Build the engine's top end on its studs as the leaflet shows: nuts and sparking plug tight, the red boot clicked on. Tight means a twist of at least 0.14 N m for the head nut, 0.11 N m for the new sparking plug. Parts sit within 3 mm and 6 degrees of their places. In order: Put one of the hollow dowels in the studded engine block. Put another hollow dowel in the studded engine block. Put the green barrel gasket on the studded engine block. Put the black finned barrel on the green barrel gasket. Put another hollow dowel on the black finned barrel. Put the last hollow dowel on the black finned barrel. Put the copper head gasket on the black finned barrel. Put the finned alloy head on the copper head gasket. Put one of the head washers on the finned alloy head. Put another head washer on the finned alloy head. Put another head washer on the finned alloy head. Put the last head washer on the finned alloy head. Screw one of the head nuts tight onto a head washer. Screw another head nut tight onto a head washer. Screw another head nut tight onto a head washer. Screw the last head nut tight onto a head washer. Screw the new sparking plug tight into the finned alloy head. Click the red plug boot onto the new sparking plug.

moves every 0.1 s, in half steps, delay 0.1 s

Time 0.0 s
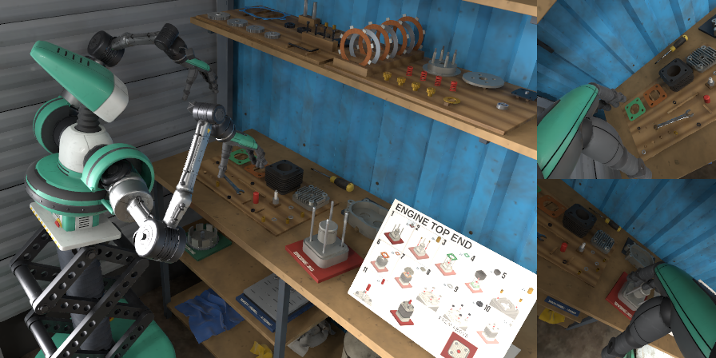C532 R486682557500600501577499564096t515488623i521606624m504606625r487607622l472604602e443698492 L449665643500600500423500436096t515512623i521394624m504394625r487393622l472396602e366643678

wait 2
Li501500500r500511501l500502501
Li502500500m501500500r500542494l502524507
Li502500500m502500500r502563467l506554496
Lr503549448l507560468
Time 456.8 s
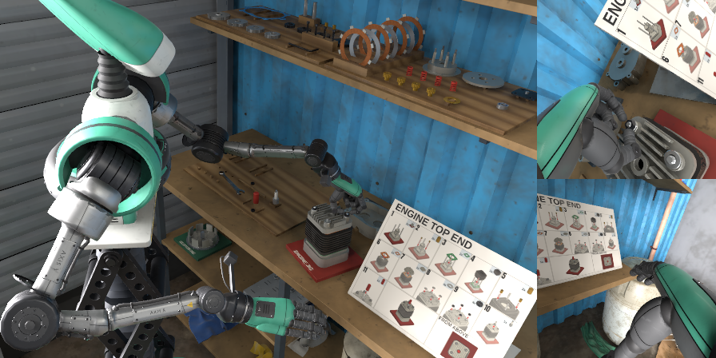C532 R525720455547581536588460474096t515479618i521615619m504616620r488616616l472611597e402681413 L564720558500600500400500499007t519468606i518436608m507456574r490460566l478461560e463683591

L496502477t499501501
L498502470
L519502473t501500500
L541502481
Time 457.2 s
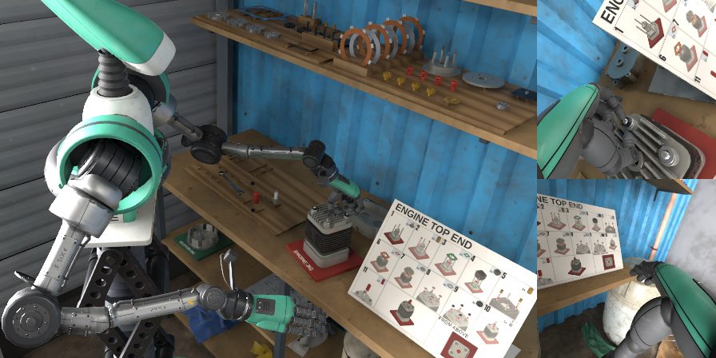C532 R524719456547581536588460474096t515479618i521615619m504616620r488616616l472611597e402681413 L564720557500600500400500498009t517470607i517435608m507456574r490460566l478461560e462684591

L534502500
L511498519
L503498531
L499504535
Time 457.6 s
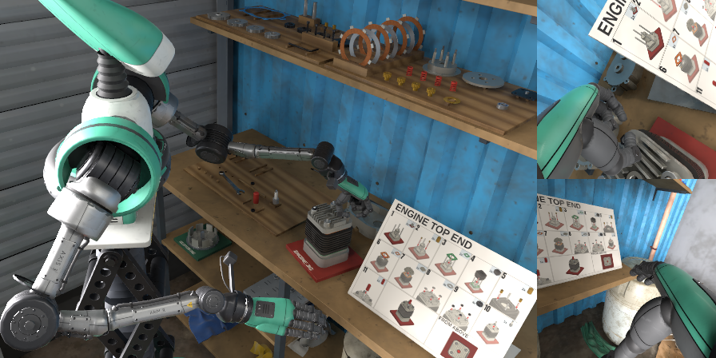C532 R524720455547580536588460474096t515479618i521615619m504616620r488616616l472611597e402681413 L569719555500600500400500499009t520470606i518436608m507456574r490460567l478461560e466681587

L476508528
L454514520
L460510518t493504502
Lt495504502
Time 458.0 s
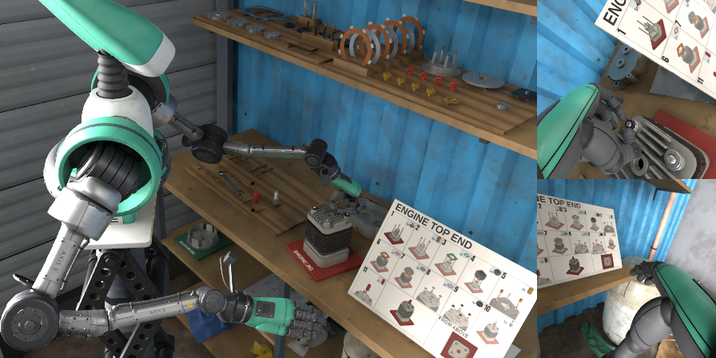C532 R525720455547581536588460474096t515479618i521615619m504616620r488616616l472611597e402681413 L564720559500600500400500499007t519468606i518436608m507456574r490460566l478461560e463683591

Lt499501500
hold
Lt501500500
L500500497
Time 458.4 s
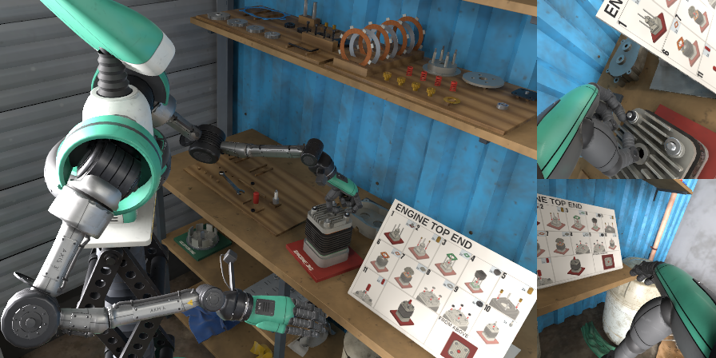C532 R524720456547581536588460474096t515479618i521615619m504616620r488616616l472611597e402681413 L563720560500600500400500499008t517470606i518436608m507456574r490460567l478461560e461684593

hold
hold
hold
hold
hold
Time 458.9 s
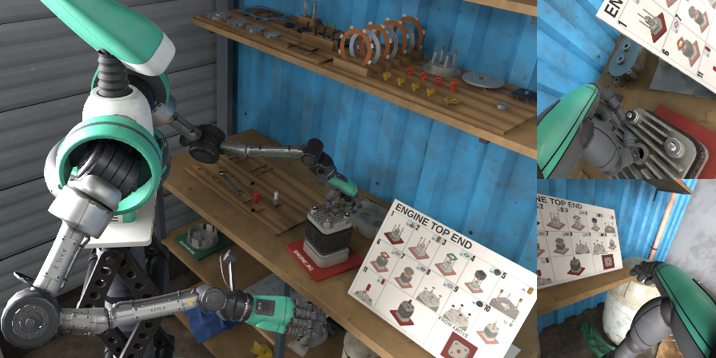C532 R524720456547581536588460474096t515479618i521615619m504616620r488616616l472611597e402681413 L563720560500600500400500499008t517470607i518436608m507456574r490460567l478461560e461684592

hold
L504500486
L506500476
L503498466
L503500463
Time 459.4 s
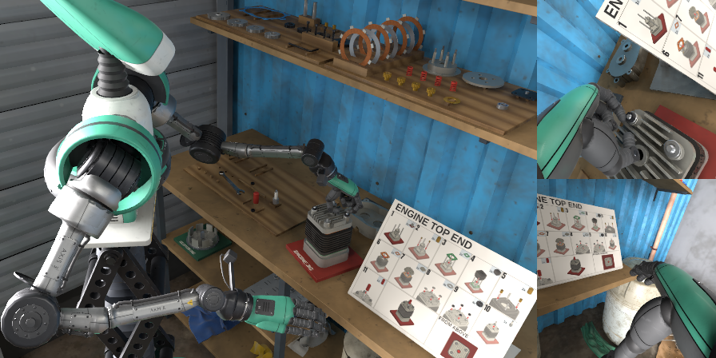C532 R524719456547581536588460474096t515479618i521615619m504616620r488616616l472611597e402681413 L563720559500600500400500498008t517470607i518437608m507456574r490460567l478461560e461684591

L524502467
L544502471
L533500496
L511498519
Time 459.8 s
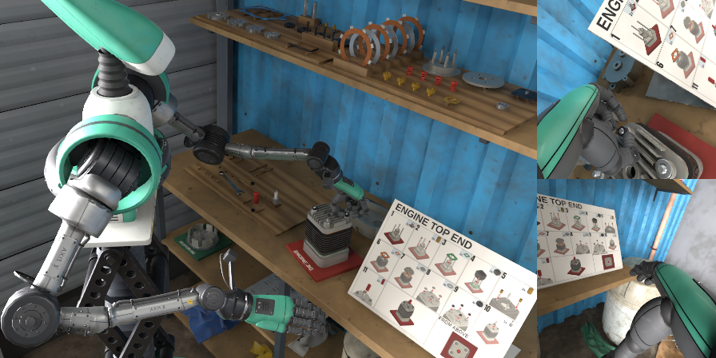C532 R524720455547581536588460474096t515479618i521615619m504616620r488616616l472611597e401681413 L569720553500600499400500499009t518470607i518436608m507456574r490460566l478461560e466681586

L502500533
L499502535
L478506529
L457512518
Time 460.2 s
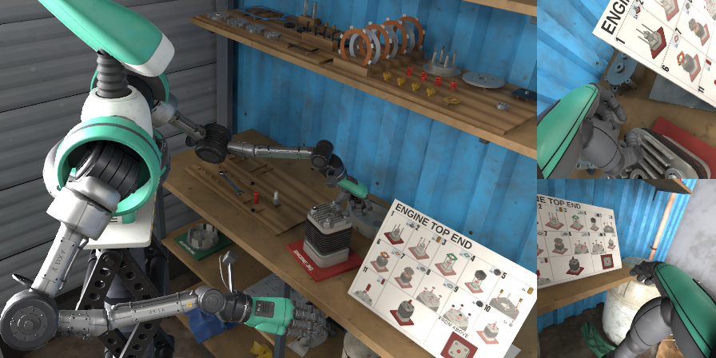C532 R524719455547580536588460474096t515479618i521615619m504616620r488616616l472611597e402681413 L569718556501600499400501500009t523470606i518436608m507456574r490460567l478461560e466681588

L467510507
L488506489t496503502
L495502475t499501500
L497502469
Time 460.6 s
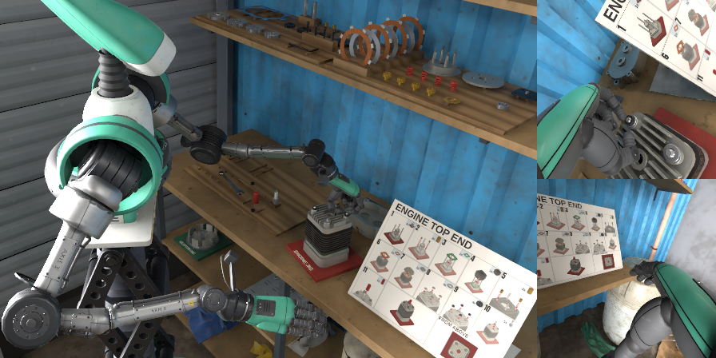C532 R525720456547581536588460474096t515479618i521615619m504616620r488616616l472611597e402681413 L564720558501600500400501499009t517470607i517435608m507456574r490460567l478461560e461684591

L521504475
L542504485
L535500507
L511498522
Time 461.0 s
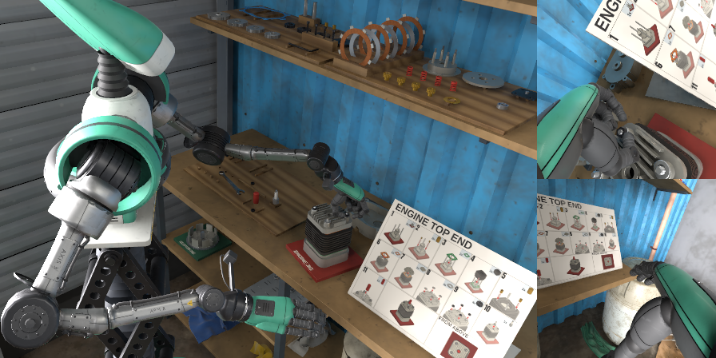C532 R524720455547581536588460474096t515479618i521615619m504616620r488616616l472611597e402681413 L569720554500600500400500499009t518470607i518436608m507456574r490460567l478461560e466681586

L500500531
L500504534
L479508528t496499500e482510528
L459512519
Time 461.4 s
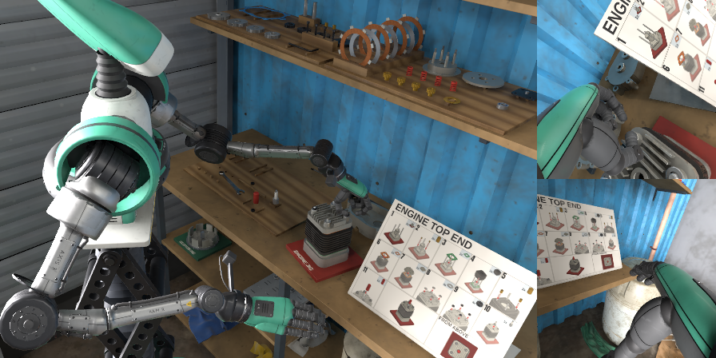C532 R524719455547580536588460474096t515479618i521615619m504616620r488616616l472611597e401681413 L569718556501600499400501500008t523469606i518436608m507456574r490460567l478461560e465682589

L465512509t493503502
L487506490t496503502
L495502478t499501500
L495502470
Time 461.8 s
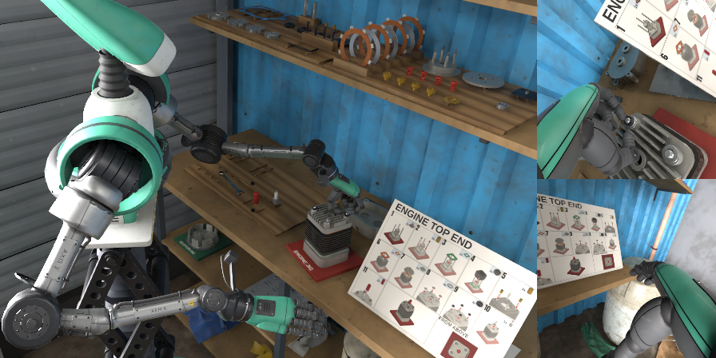C532 R525719456547581536588460474096t515479618i521615619m504616620r488616616l472611597e402681413 L564720558501600500400501499009t517470607i517435608m507456574r490460566l478461560e462684591

L519502476t501500500
L542504485
L534502506
L511498519
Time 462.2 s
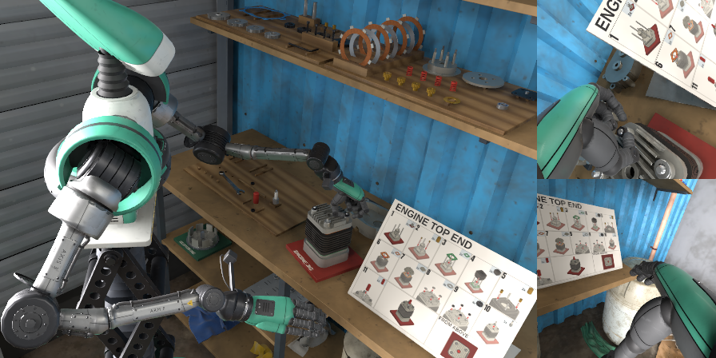C532 R524720455547581536588460474096t515479618i521615619m504616620r488616616l472611597e402681413 L569720554500600500400500499010t518471607i518436608m507456574r490460567l478461560e466681587

L502500530
L499502535
L478506529
L456514519
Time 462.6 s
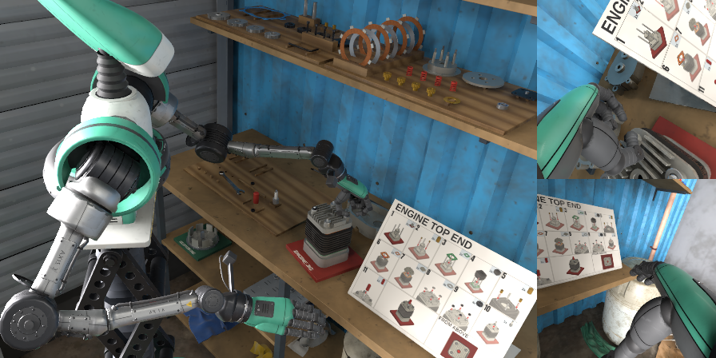C532 R524719455547580536588460474096t515479618i521615619m504616620r488616616l472611597e401681413 L569718557501600499400501500008t524469606i518436608m507456574r490460567l478461560e465682589

L464510507
L487506490t495503502
L495502475t499501501
L498502470
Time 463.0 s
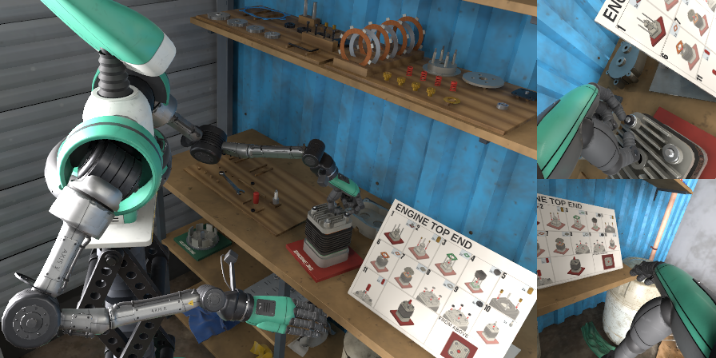C532 R525720456547581536588460474096t515479618i521615619m504616620r488616616l472611597e402681413 L564720558501600500400501499009t517469606i517435608m507456574r490460566l478461560e462684591

L519502476t501500500
L542504488
L535500510
L511498522
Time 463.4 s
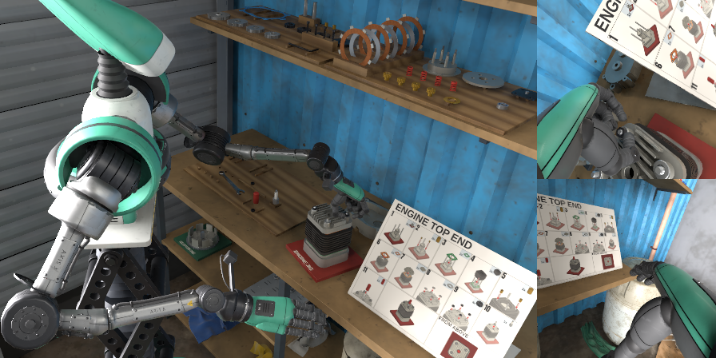C532 R524720455547581536588460474096t515479618i521615619m504616620r488616616l472611597e402681413 L569720554500600500400500499010t518471607i518436608m507456574r490460567l478461560e467681586

L500500531t499499499
L497504534
L476508528
L456512519
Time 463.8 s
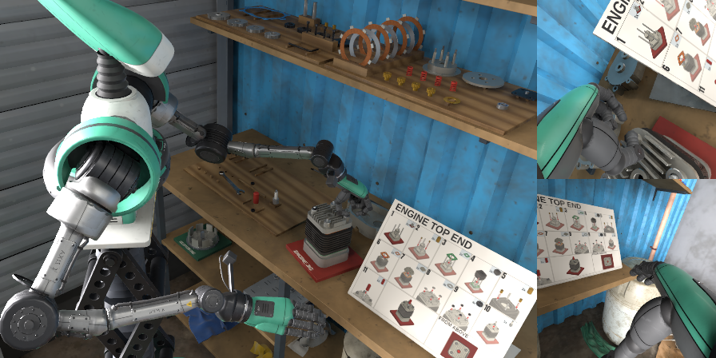C532 R524720455547580536588460474096t515479618i521615619m504616620r488616616l472611597e401681413 L569718557501600499400501500008t524469605i518436608m507456574r490460567l478461560e465682589

L465510509
L487506490t495503502
L493502477t499501501
L497502471
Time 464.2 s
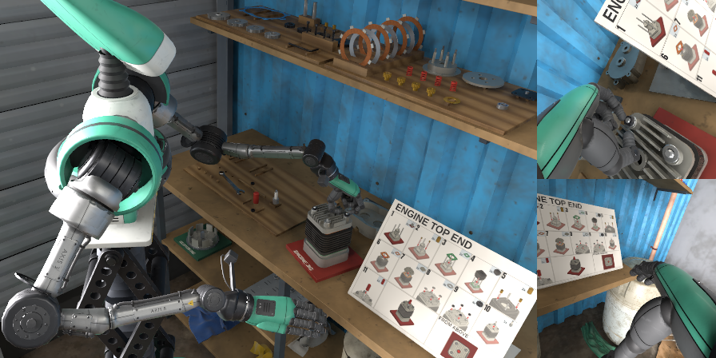C532 R525720456547581536588460474096t515479618i521615619m504616620r488616616l472611597e402681413 L564720558501600500400501499009t517469606i517435608m507456574r490460566l478461560e462684591

L519502476
L542504491i501504499
L533500508
L511498522
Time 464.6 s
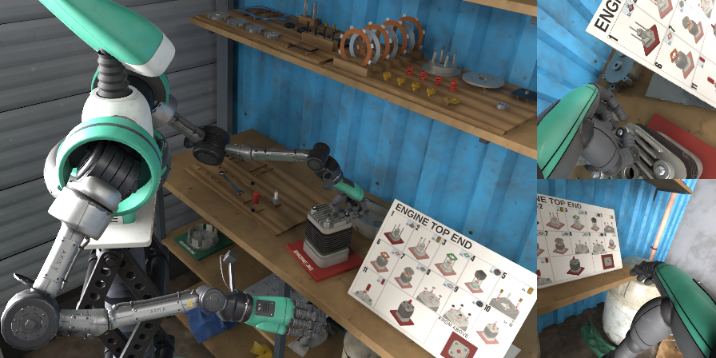C532 R524720455547581536588460474096t515479618i521615619m504616620r488616616l472611597e402681413 L568720554500600500400500499009t517470607i518436608m507456574r490460566l478461560e465682587

L500500531i499500500
L497504534
L476508528e479508528
L456514522e465520535
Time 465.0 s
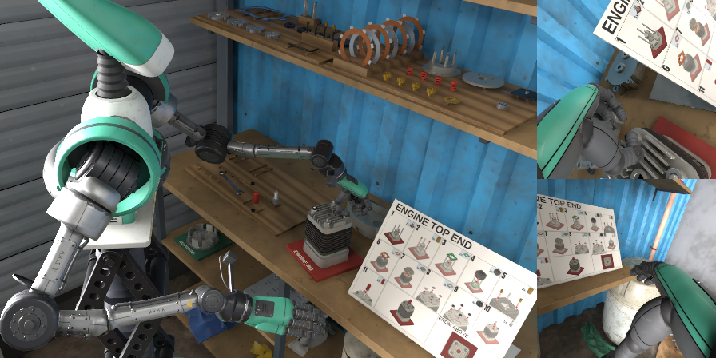C532 R524720455547580536588460474096t515479618i521615619m504616620r488616616l472611597e401681413 L569718556501600499400501500008t524469606i518437608m507456574r490460567l478461560e465682589

L460510518
Lt495503502
L493502501t499501500
hold
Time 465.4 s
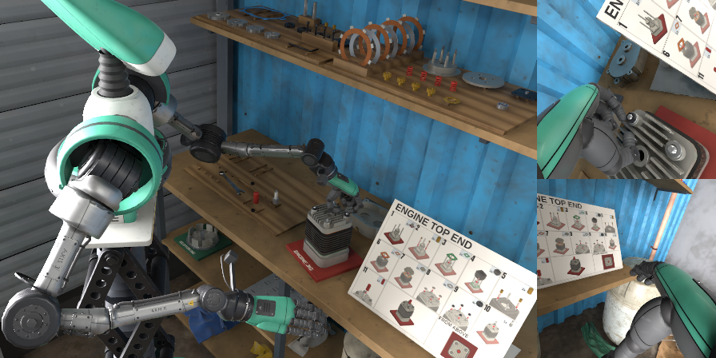C532 R525719456547581536588460474096t515479618i521615619m504616620r488616616l472611597e402681413 L563720560500600500400500499008t516470607i518436608m507456574r490460566l478461560e461684593

hold
Lt501500500
hold
hold
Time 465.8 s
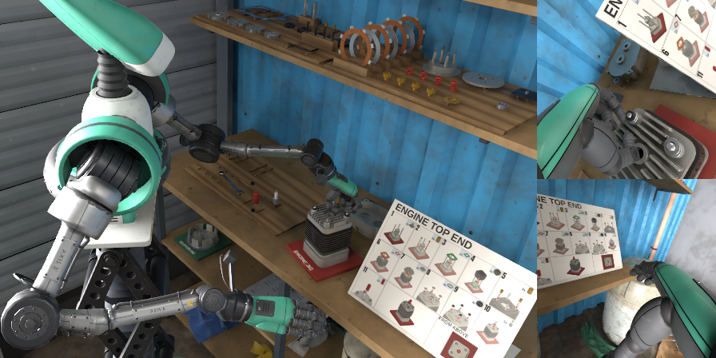C532 R524720456547581536588460474096t515479618i521615619m504616620r488616616l472611597e402681413 L563720560500600500400500499008t517470606i518437608m507456574r490460567l478461560e461684593

hold
hold
hold
hold
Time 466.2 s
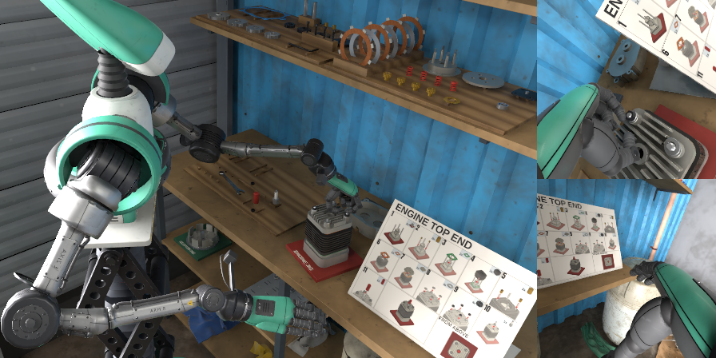C532 R524720456547581536588460474096t515479618i521615619m504616620r488616616l472611597e402681413 L563720560500600500400500499008t518470606i518437608m507456574r490460567l478461560e461684593

hold
hold
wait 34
L498498494501500502500
L498496491
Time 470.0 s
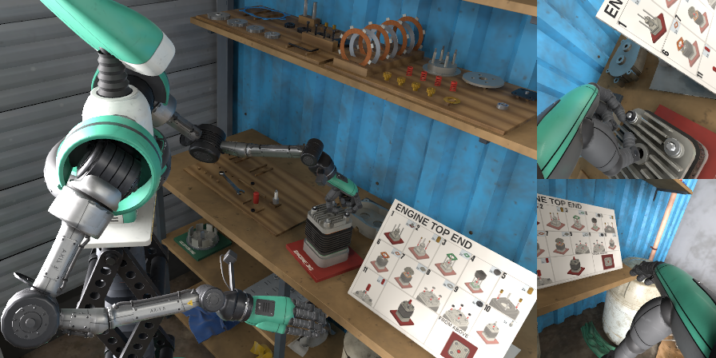C532 R524720456547581536588460474096t515479618i521615619m504616620r488616616l472611597e402681413 L563720560500600500400500499008t518470606i518437608m507456574r490460567l478461560e461684593

L503496482
L506498474
L501500465
L500502460
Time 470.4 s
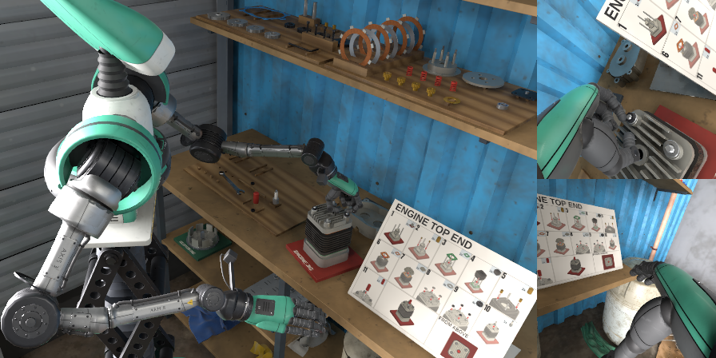C532 R524719457547581536588460474096t515479618i521615619m504616620r488616616l472611597e402681413 L563719559500600500400500498009t518470606i518436608m507456574r490460566l478461560e462684591

L524506464
L544508468i500501500
L537506497
L511500519
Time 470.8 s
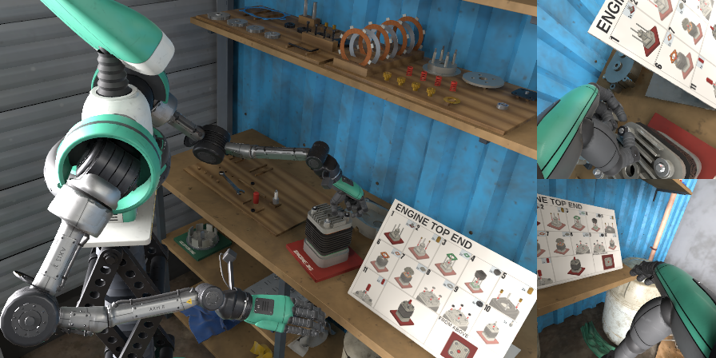C532 R524719456547581536588460474096t515479618i521615619m504616620r488616616l472611597e401681413 L567719553500600500400500499008t518470606i518437608m507456574r490460566l478461560e466682587

L499500533
L496498535
L476502528t496500500
L456504519t494501500
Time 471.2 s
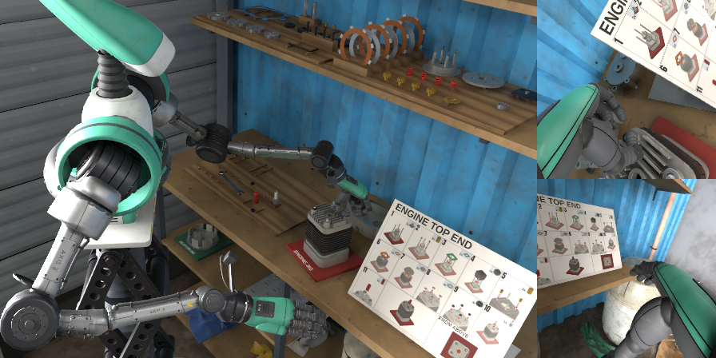C532 R524720455547581536588460474096t515479618i521615619m504616620r488616616l472611597e401681413 L568719556500600500400500500007t525468606i518437608m507456574r490460566l478461560e465682589

L467504507t493502500
L490500485t498501500
L495502475t499500500
L497502471i501504499
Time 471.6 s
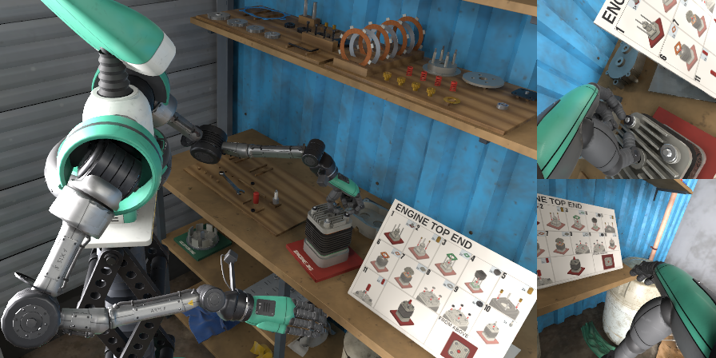C532 R525720456547581536588460474096t515479618i521615619m504616620r488616616l472611597e402681413 L564719557500600500400500499010t518470606i517433609m507456574r490460566l478461560e462684591

L519502479i501505498
L542502494i501507498
L535498510i500501500
L511500522
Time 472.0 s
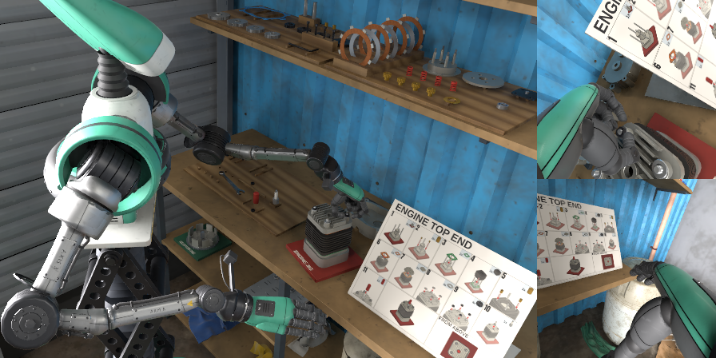C532 R524720455547581536588460474096t515479618i521615619m504616620r488616616l472611597e402681413 L567719553499600500400499499008t517470606i518437607m507456574r490460566l478461560e466682587

L501500528
L499500533i500499500
L479502528
L457504521
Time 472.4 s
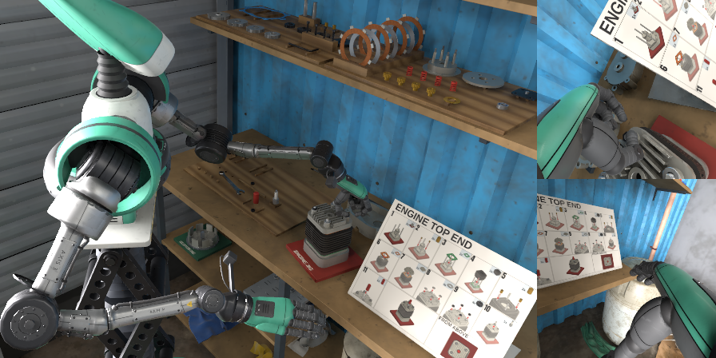C532 R524720455547580536588460474096t515479618i521615619m504616620r488616616l472611597e401681413 L569719555500600500400500499008t523470606i518437608m507456574r490460566l478461560e466681588

L465504509t493500500
L488500486
L496502474
L497502469t501500500i500504499
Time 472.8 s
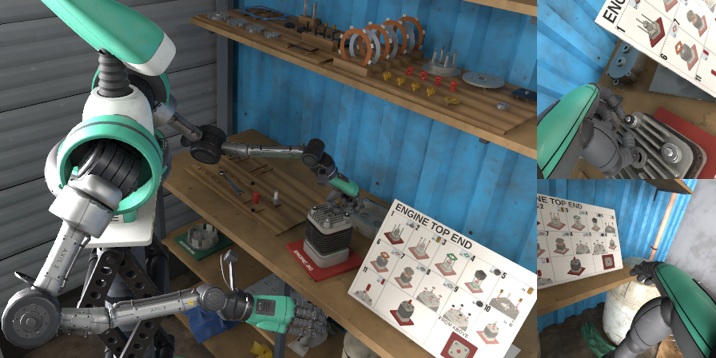C532 R525719456547581536588460474096t515479618i521615619m504616620r488616616l472611597e402681413 L564719557500600500400500499010t517470606i517433608m507456574r490460566l478461560e462684590

L519502476i501505499
L542502493i501507498
L533498511i500501500
L509500523
